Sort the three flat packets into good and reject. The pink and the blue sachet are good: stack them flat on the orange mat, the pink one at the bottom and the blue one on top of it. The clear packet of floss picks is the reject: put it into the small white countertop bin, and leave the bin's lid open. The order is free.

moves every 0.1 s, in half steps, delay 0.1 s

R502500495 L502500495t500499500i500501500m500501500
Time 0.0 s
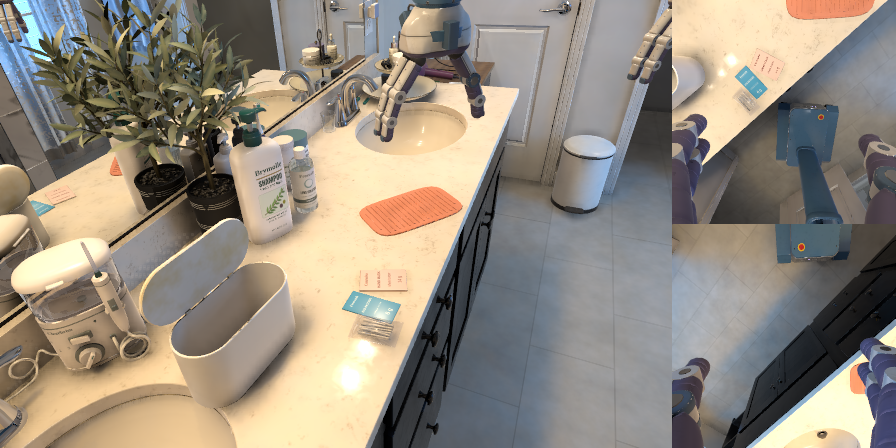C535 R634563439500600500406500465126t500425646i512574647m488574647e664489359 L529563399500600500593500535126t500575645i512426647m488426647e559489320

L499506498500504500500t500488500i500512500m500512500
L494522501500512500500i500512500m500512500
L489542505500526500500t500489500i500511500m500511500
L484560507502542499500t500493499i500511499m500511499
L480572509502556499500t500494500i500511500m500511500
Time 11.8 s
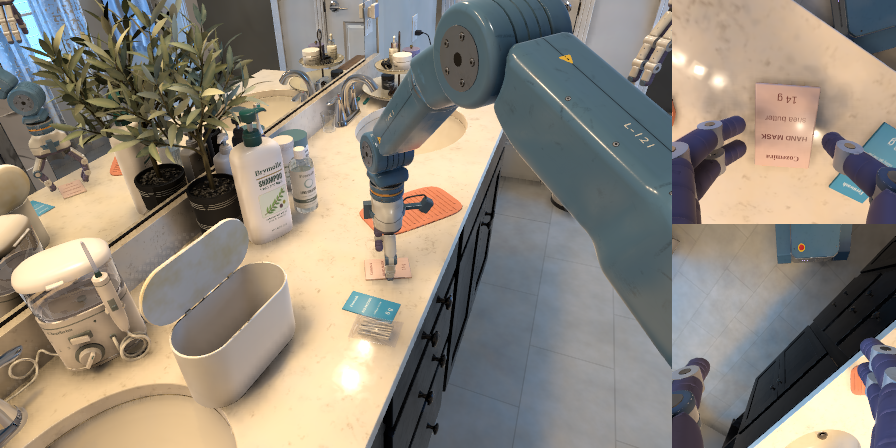C535 R634564439500600500406500465126t500425646i512574647m488574647e664489359 L514641417500600501505501400066t500542645i512459647m488459646e540529354

L503508497
L502510495
L502510495
L502510495
L500510496
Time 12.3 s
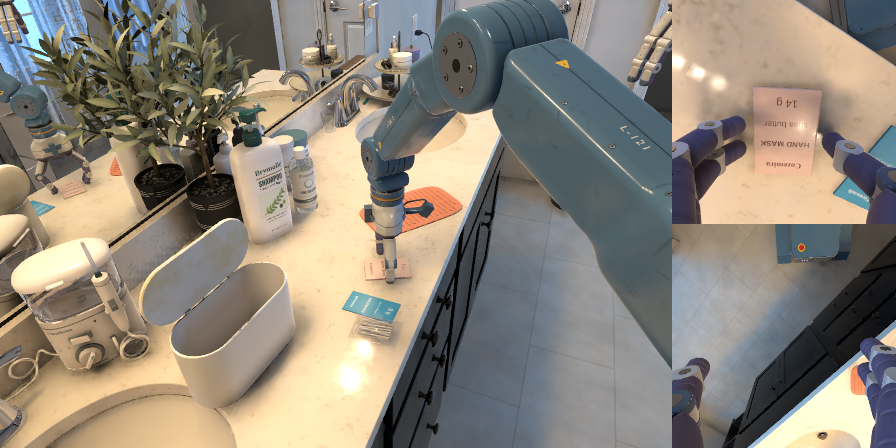C535 R634564439500600500406500465126t500425646i512574647m488574647e664489359 L514643417500600501503501400066t500542645i512459647m488459646e539531355

L500508496
R502500495 L502498495
hold
L500498496
hold
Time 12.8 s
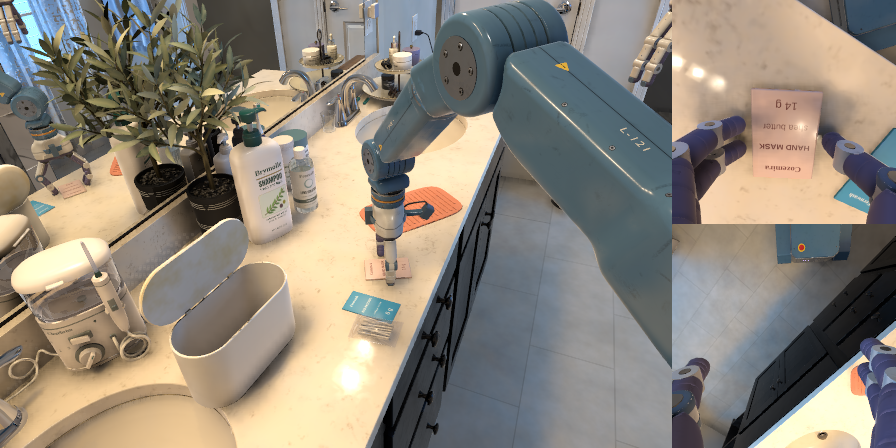C535 R634564439500600500406500465126t500425646i512574647m488574647e665489359 L514645417500600501503501400066t500542645i512459646m488459646e540531356

hold
hold
L500496496t500495500i500505500m500505500
L500494496
Lt500495500i500505500m500505500
Lt500495500i500505500m500505500
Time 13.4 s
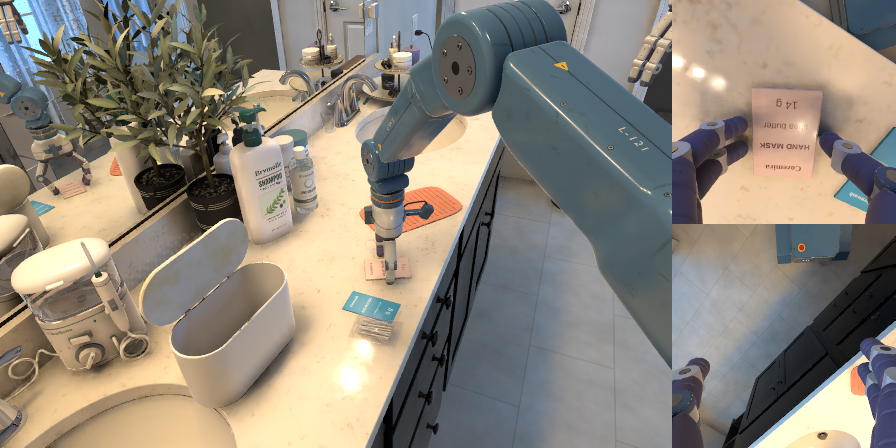C535 R634564439500600500406500465126t500425646i512574647m488574647e665489359 L514644417500600501503501400060t500539646i512462647m488462646e539531355

Lt500495500i500505500m500505500
Lt500495500i500505500m500505500
Lt500500499i500505500m500505500
Lt500498500i500501500m500501500
Lt500493499i500505499m500504499
L500500496503500501500t500491499i500505499m500505499
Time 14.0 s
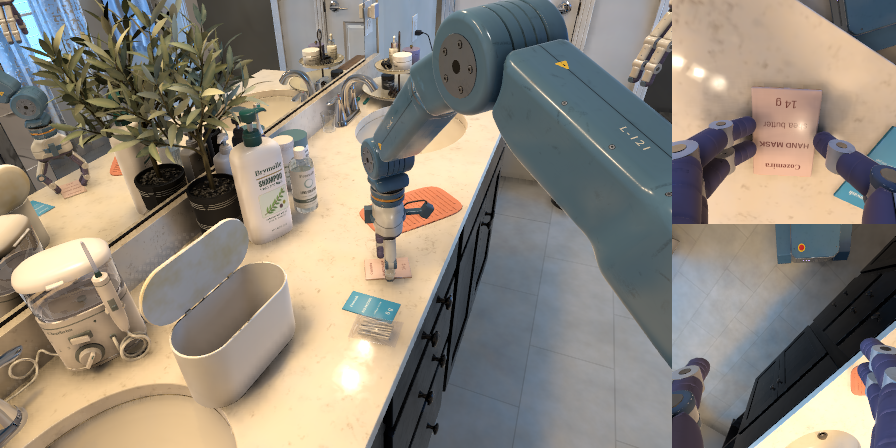C535 R634564439500600500406500465126t500425646i512574647m488574647e665489359 L514644417500600501503501400049t500534645i512468647m488468647e539531355

L500500496504500500500t500491498i500506499m500506499
Lt500492498i500506499m500506499
Lt500493499i500507499m500507499
Lt500492499
Li500508499m500508499
Lt500491498
